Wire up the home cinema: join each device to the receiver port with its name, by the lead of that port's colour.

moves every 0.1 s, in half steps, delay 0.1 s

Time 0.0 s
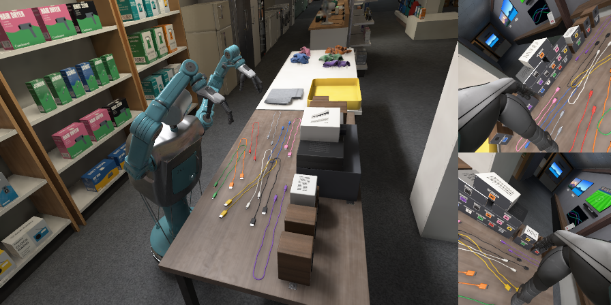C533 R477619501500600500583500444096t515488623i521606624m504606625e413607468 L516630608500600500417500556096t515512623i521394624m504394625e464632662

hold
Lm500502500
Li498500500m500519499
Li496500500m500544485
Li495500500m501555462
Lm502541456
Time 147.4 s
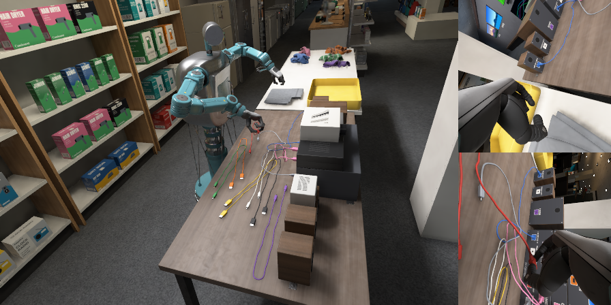C533 R523676570526578443591500542001t519534607i519557609m507544568e430619549 L577672737520596519431500573013t517472606i517433608m506456574e513614806

R545442563500446500500m500500497
R548446566500446500500
R550450572500446500500m500500497e554484496
R555456578500448500500e568484496
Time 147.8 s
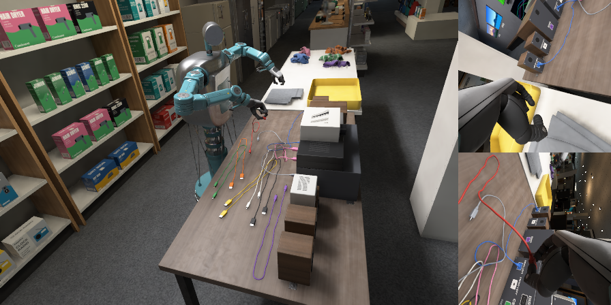C533 R533663585546578457567500574001t519535607i518557609m507544565e434617548 L577672737520596519431500573013t517472606i517433608m506456574e513614806

R557470582500452500500
R555488582502458500500m500501499
R546504567502470500500
R534516547500482500500
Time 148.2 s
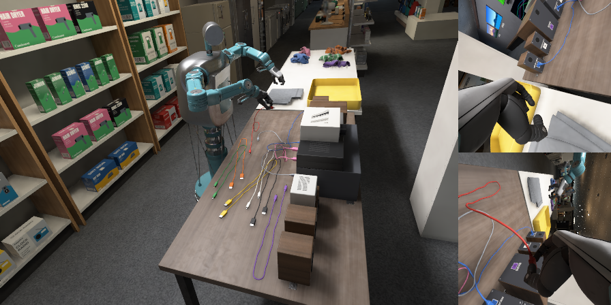C533 R545658603558578475540500592001t519535607i518557609m507544563e451615549 L577672737520596519431500573013t517472606i517433608m506456574e513614806

R516514525500490500500
R505506510
hold
hold
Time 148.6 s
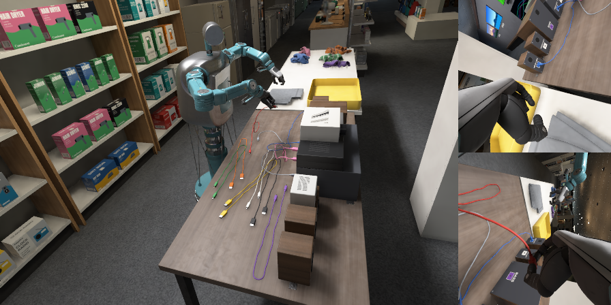C533 R549660608559578479534500594001t519535607i518557609m507545563e458616550 L577672737520596519431500573013t517472606i517433608m506456574e513614806

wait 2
B501497500
B502489500
B504478500
B506467500
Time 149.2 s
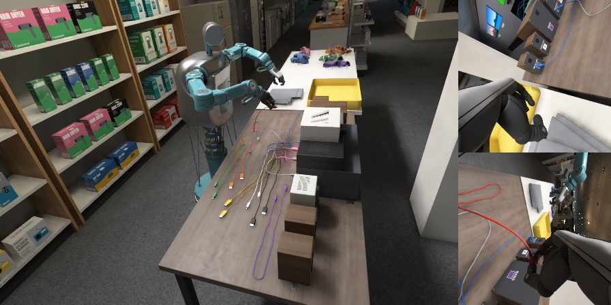C533 R548660605559578479534500594001t519535607i518557609m507545563e458616548 L577672734520596519431500573013t517472606i517433608m506456574e512614804

B508457500
R500500496 B510449500
B512443500
B512439499
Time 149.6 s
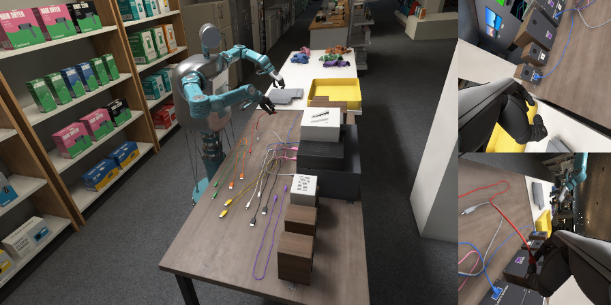C533 R545660585559578479534500594001t519535607i518557609m507545563e455616530 L573672714520596519431500573013t517472606i517433608m506456574e509614786

B512437499
B512438500
B512441500
B511445500
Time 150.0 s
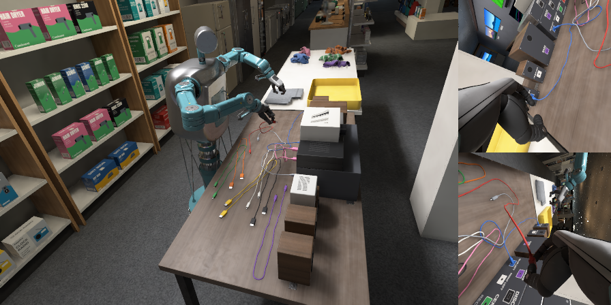C533 R541660556559578479534500594001t519535607i518557609m507545563e451616502 L569672686520596519431500573013t517472606i517433608m506456574e505614758

B509451500
B508459500
B506469500
B504480500
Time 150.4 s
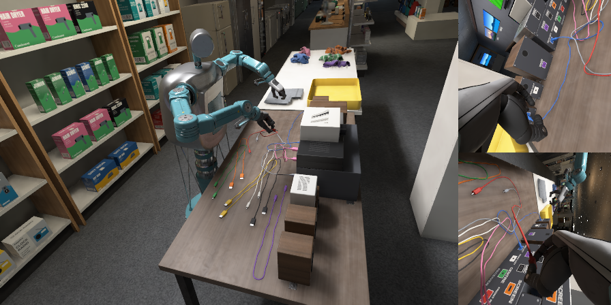C533 R537660535559578479534500594001t519535607i518557609m507545563e447616480 L566672665520596519431500573013t517472606i517433608m506456574e502614736

B502491500
hold
hold
hold
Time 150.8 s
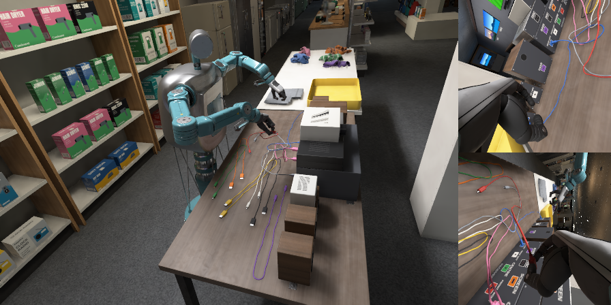C533 R537660532559578479534500594001t519535607i518557609m507545563e446616474 L566672661520596519431500573013t517472606i517433608m506456574e501614730

hold
Rt502527479i506474477
hold
hold
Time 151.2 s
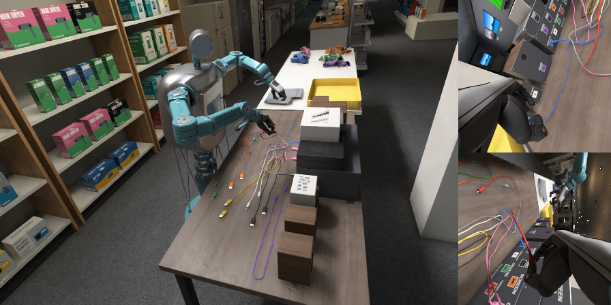C533 R537660532559578479534500594001t518535607i519557609m507545563e446616475 L566672661520596519431500573013t517472606i517433608m506456574e501614730

hold
hold
hold
hold
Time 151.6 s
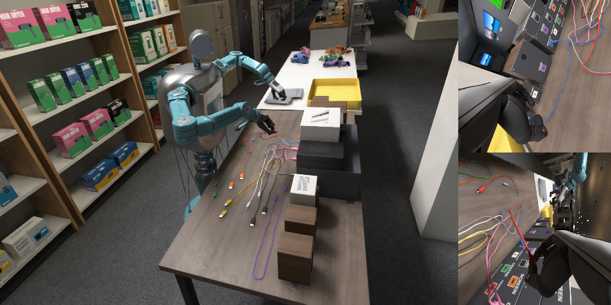C533 R537660532559578479534500594001t517535607i519557609m507545563e446616475 L566672661520596519431500573013t517472606i517433608m506456574e501614730

hold
R510524497
R520552494
R531576491
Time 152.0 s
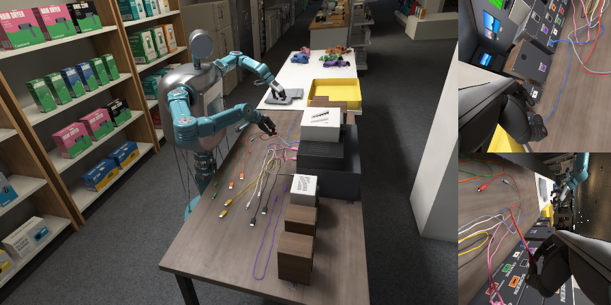C533 R538664531559578479534500594001t517535607i519557609m507545563e447617475 L565672661520596519431500573013t517472606i517433608m506456574e501614730

R537590489
R539596487500498500500
R537594489
R529576492
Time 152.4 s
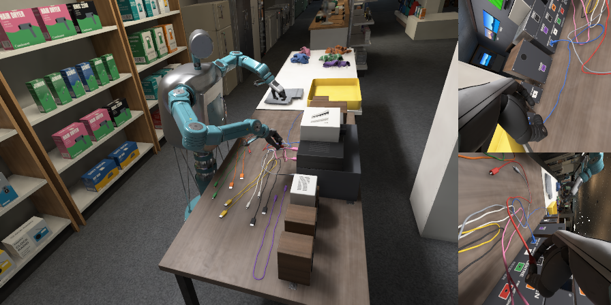C533 R546683529559578479533500594001t517535607i519557609m507545563e453625477 L566672661520596519431500573013t517472606i517433608m506456574e501614730

R522554494
R510528495
R504510498t505529478i506472476
hold
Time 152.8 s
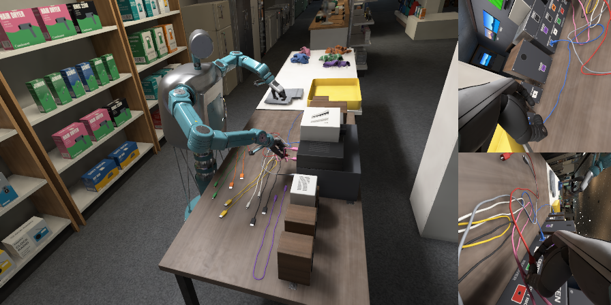C533 R550693528559578479533500594001t517535607i519557609m507545563e458630480 L566672661520596519431500573013t517472606i517433608m506456574e501614730

hold
hold
R501512492500498502500
R505524484500498504500e514488503
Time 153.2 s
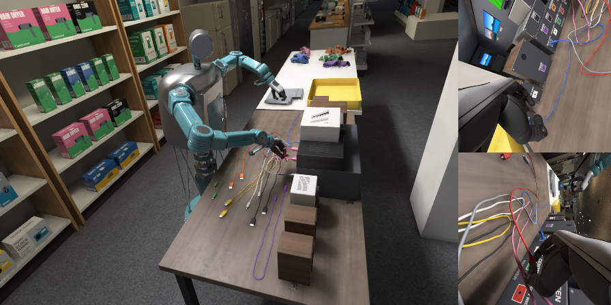C533 R550693528559578480533500594001t517535607i519557609m507545563e458630480 L566672661520596519431500573013t517472606i517433608m506456574e501614730

R510532475502496504500e518488505
R514536473502496504500e519498509
R520532472500496504500
R524524476500496506500
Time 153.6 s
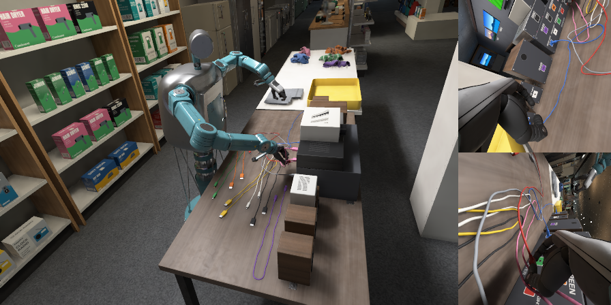C533 R553700523557580482531500595001t517535607i519557609m507545563e461628481 L566672661520596519431500573013t517472606i517433608m506456574e501614730

R527516482502498506500
R525508486
R521502490502500502500
R517500493
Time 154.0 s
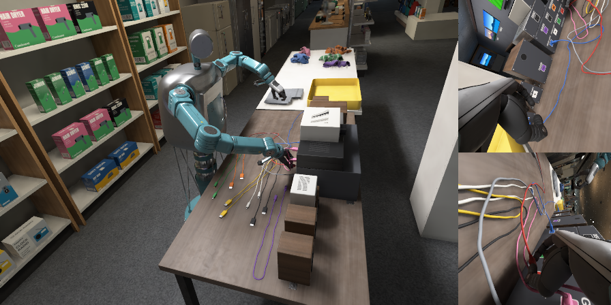C533 R558703519555582483529500596001t517535607i519557609m507545563e464633484 L566672661520596519431500573013t517472606i517433608m506456574e501614730

R516500495
R514500495
R514498495
R512498495
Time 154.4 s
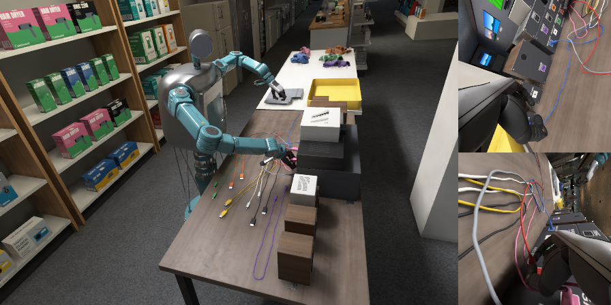C533 R560703518555582483530499595001t517535607i519557609m507545563e466635486 L565672661520596519431500573013t517472606i517433608m506456574e501614730

R510500495
hold
hold
R512500495
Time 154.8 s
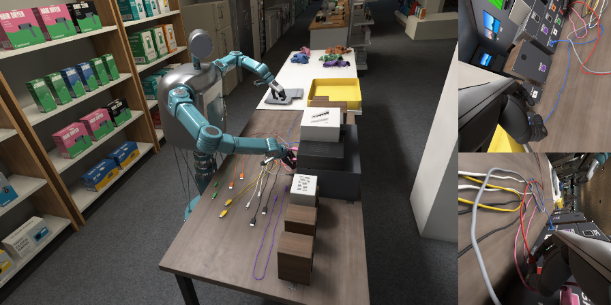C533 R561703518555582483530499595001t517535607i519557609m507545563e466635486 L565672661520596519431500573013t517472606i517433608m506456574e501614730

hold
R513500493
hold
hold
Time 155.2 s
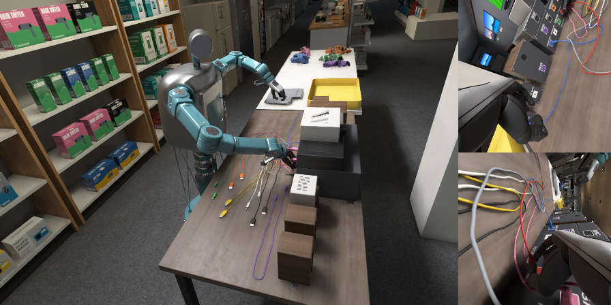C533 R561703518555582483530499595001t518535607i519557609m507545563e466636486 L565672661520596519431500573013t517472606i517433608m506456574e501614730

hold
hold
R508500497500498502500
hold
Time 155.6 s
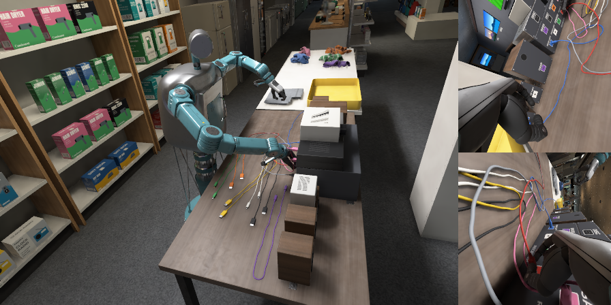C533 R561703518555582483530500595001t519535607i519557609m507545563e466636486 L565672661520596519431500573013t517472606i517433608m506456574e501614730

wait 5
R506500498
R508500495
R512500495
R514502495
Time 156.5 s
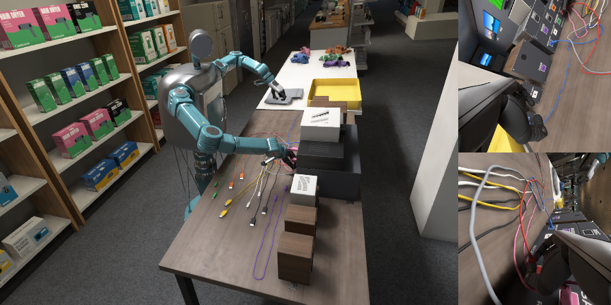C533 R561703518555581483530500596001t519535607i519557609m507545563e466636486 L565672661520596519431500573013t517472606i517433608m506456574e501614730

R516502495
R517502493
R517502493
R521502490
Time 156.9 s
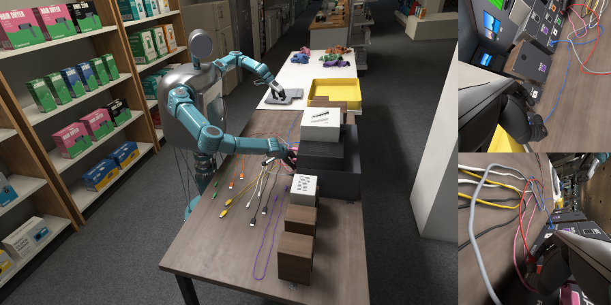C533 R562703518555582483530500596001t519535607i519557609m507545563e467636487 L565672661520596519431500573013t517472606i517433608m506456574e501614730

R523502490
hold
hold
hold
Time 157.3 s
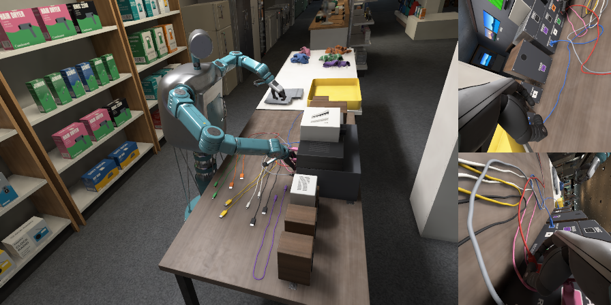C533 R563704517555582483530500596001t521535607i519557609m507545563e468637488 L565672661520596519431500573013t517472606i517433608m506456574e501614730

R512496495 L500506480502502498500t500504500i500497500
R508494497 L497508458504506498500t499509500i499491500
R508494497 L491512437506512496500t498513502i498487502
L488514425505516492500
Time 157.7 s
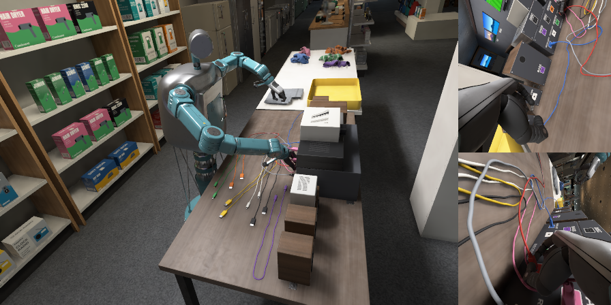C533 R563704517555582483530500596000t521535607i519557609m507545563e467637488 L565673657521596520433500574018t517476606i517430608m506456574e504616729

R508494497 L485516413507520487500
L484518401509524485500t500502501
L484518397511526483500
L482520397511528483500
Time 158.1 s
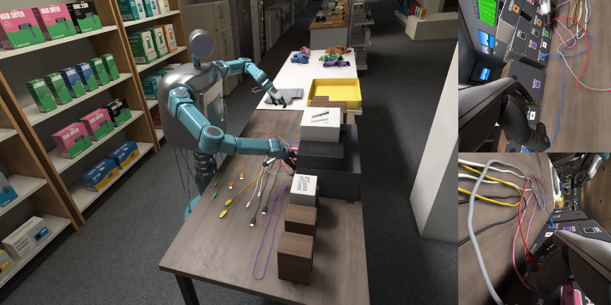C533 R563704517555582483530500596000t521535607i519557609m507545563e467637488 L562676639532592521444500583033t515486608i515420610m506456574e516626719

L482520397510532481500e554548421
L482518397510534477500
L482518397508534475500
L482520397506534475500
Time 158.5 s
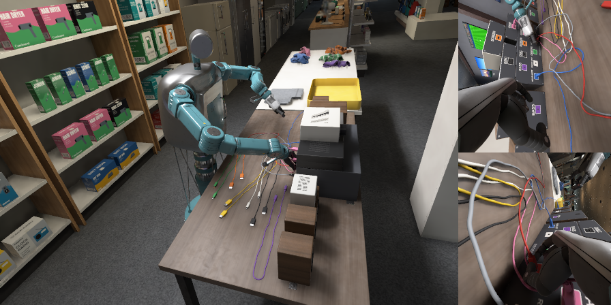C533 R563704517555582483530500596000t521535607i519557609m507545563e467637487 L559679617550585519465500594033t516486609i515420610m506456574e528637703

L482520397504536476500
L482520397502536476500e516528428
L482520399502536476500e512524429
L482518399500536474500e508524431
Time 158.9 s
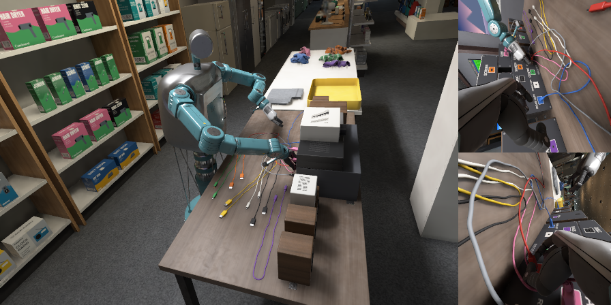C533 R563704517555582483530500596000t521535607i519557609m507545563e467637487 L556683594568573507490500599033t516486609i515420610m506456574e533646686

L482518399498534476500e505524433
L482518399496532478500e501520434
L482520397494530478500e496518432
L482520399494530480500
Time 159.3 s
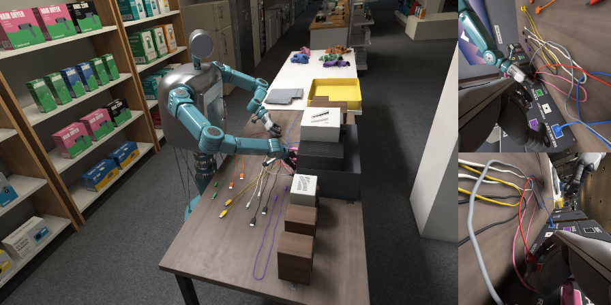C533 R563704517555582483530500596000t521535607i519557609m507545563e467637487 L553686571579560489514500599033t516486609i515420610m506456574e535651671

L482520399495526482500
L484518403495524484500
L485516411495518488500
L488514425495514492500
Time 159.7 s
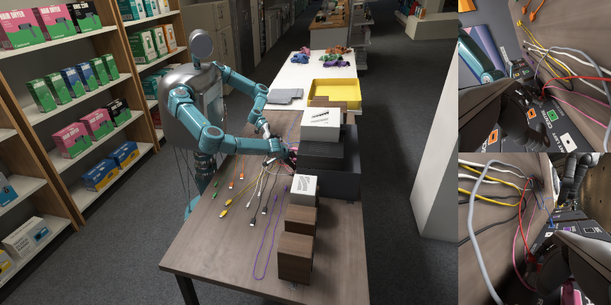C533 R563704517555582483530500596000t521535607i519557609m507545563e467637488 L549690549583547471534500594033t516486609i515420610m506456574e533654655

L491512441
L494508454
L496504474
hold
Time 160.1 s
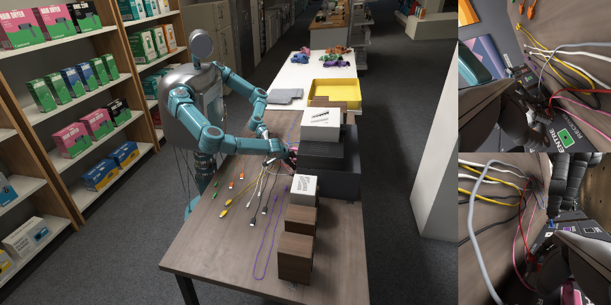C533 R563704517555582483530500596000t521535607i519557609m507545563e467637488 L547692535583544465539500592033t516486609i515420610m506456574e529656644

hold
hold
L502502500
L502502498t500497498i500503498
L501508486t501495498i501505498
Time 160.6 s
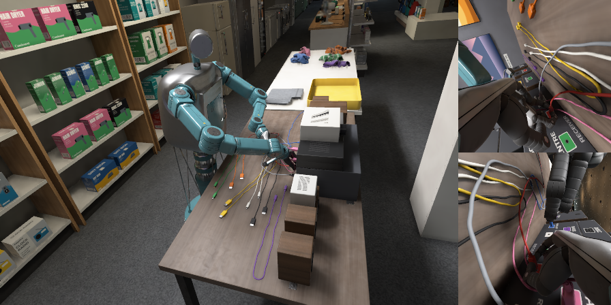C533 R563704517555582483530500596000t521535607i519557609m507545563e467637488 L547692534583544465539500592033t516486609i515420610m506456574e529657643

L500516470500502500500e492500471
L502522456t500497499i500504500e484500457
L510524449t500495499i500505500e476500450
L519528456i501505500e474502454
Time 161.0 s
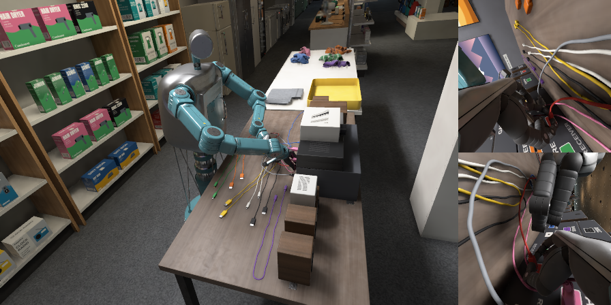C533 R563704517555582483530500596000t521535607i519557609m507545563e467637487 L547696527582544464540500592025t516481607i516426608m506456574e527657637

L527530466i501505500
L532528477i501505500
L531522485t501499500i501505500
L523516492t501497500i500505500
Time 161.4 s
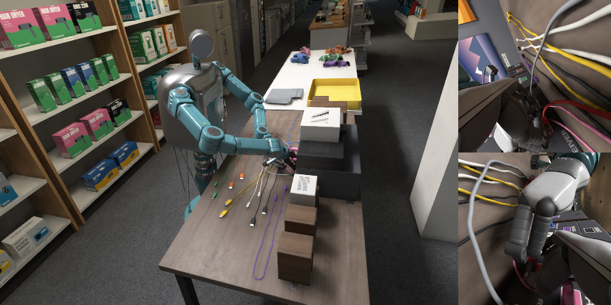C533 R563704517555582483530500596000t521535607i519557609m507545563e467637488 L553701520582544464540500592018t516477606i517432608m506456574e522657628

L516512495t501496500i500505500
L510508497t500496500i500505500
Lt500496500i500505500
Li501505500
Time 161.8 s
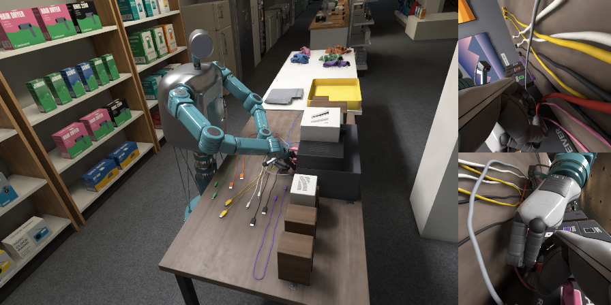C533 R563704517555582483530500596000t521535607i519557609m507545563e467637488 L556703519582544464540500592011t517473606i518438608m506456574e520657626

Lt501497500i501505500
L504500500t501496500i501506500
R510494495 L506500498t500496500i500506500
R512494495 L508498497t500496500i501506499
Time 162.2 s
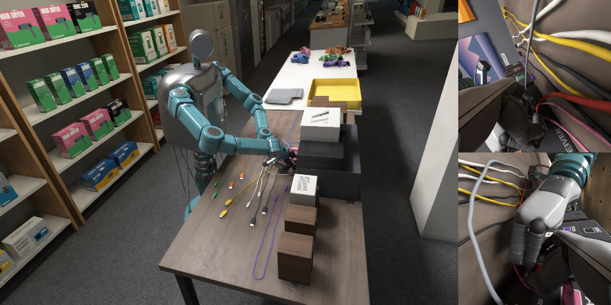C533 R563704517555582483530500596000t521535607i519557609m507545563e467637488 L556703519582544464540500592003t518469606i519444608m506456574e520657626

L506498498t500496500
R514494495 L506500498t500496500i500503499
R516494495 L506500498t500496500
R515494493 L508500497t500500499
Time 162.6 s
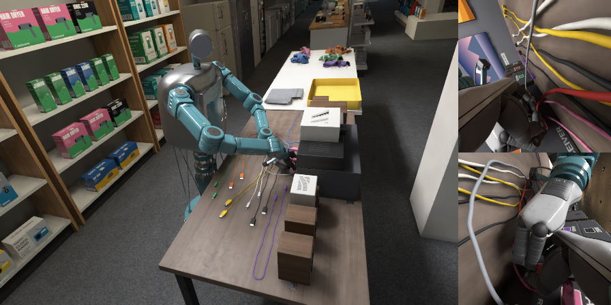C533 R563704517555582483529500596000t521535607i519557609m507545563e468637488 L557703519582544464540500592000t518465607i519448608m506456574e520657625

R517494493 L510500495t501489493i502510493m500500498
L510500495t503478485i505519485m500500497
R519494492 L510500497t504471479i506525478m500500497
L510502497m500500497
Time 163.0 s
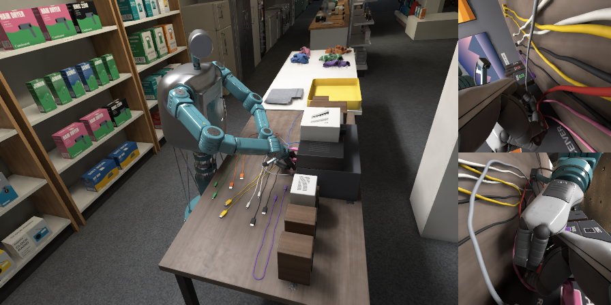C533 R563704517555582483529500596000t521535607i519557609m507545563e468637488 L557703519582544464540500592000t518465606i519449608m506456572e520656625

Lt504471478i506525477m500500497
Lt504470477i507525476m500500497
Li507525475m500500497
hold
L514502497m500500497
L518502495
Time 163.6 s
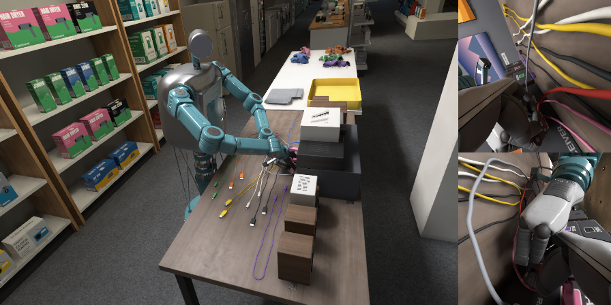C533 R563704517556581483529500596000t521535607i519557609m507545563e468637488 L557702518582544464540500592000t518465607i519449609m506456567e520656625

Lm500500497
hold
hold
R510496497 L512504497t504470476i507526475m500499499
